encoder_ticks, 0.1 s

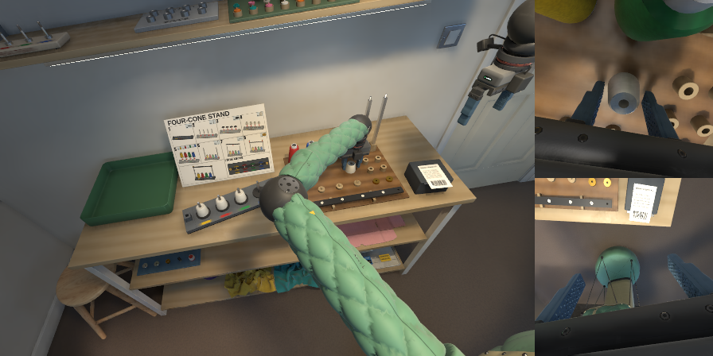R joints 148 49 -119 118 -51 90 -120, 579 -213 424, 0 0 -100, 0 -100 0, 110. L joints 97 13 -107 79 100 -76 48, 862 -88 34, 0 0 -100, -28 -96 0, 51. Torso joints 574. Base. Camera 271 464 855, 64 -19 -75, -39 -91 -11
3729,2601,693,3393,1466,3067,680,110,3156,2202,830,2950,3182,1183,2590,51,574,0,0,2048

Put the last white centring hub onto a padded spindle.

3729,2600,693,3392,1466,3067,680,110,3156,2201,830,2947,3183,1182,2588,11,574,0,0,2048
